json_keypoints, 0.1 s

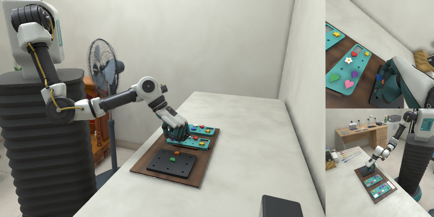R 481 -418 56, 1 1 -100, 78 -63 0, 5, tips 18 33 106, 18 61 108, 7 45 63, -10 42 56, -22 42 51. Base. Camera 244 -1144 452, 23 91 -33, 97 -25 0
{"arm": {"points": [479.8, -418.5, 176.0, 471.0, -410.0, 55.9, 490.6, -425.8, 56.0], "thumb": [17.6, 32.5, 106.1], "index": [18.2, 60.6, 107.6], "middle": [6.5, 44.7, 62.9], "ring": [-10.0, 42.3, 55.9], "little": [-21.8, 41.8, 50.6]}, "base": [0.0, 0.0, 0.000]}

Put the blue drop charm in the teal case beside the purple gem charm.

{"arm": {"points": [501.0, -399.7, 171.3, 495.8, -391.0, 51.3, 506.2, -408.2, 51.3], "thumb": [17.6, 35.6, 104.6], "index": [19.1, 56.0, 106.0], "middle": [6.5, 44.7, 62.8], "ring": [-10.5, 41.8, 56.4], "little": [-21.1, 41.0, 51.2]}, "base": [0.1, -0.1, 0.000]}
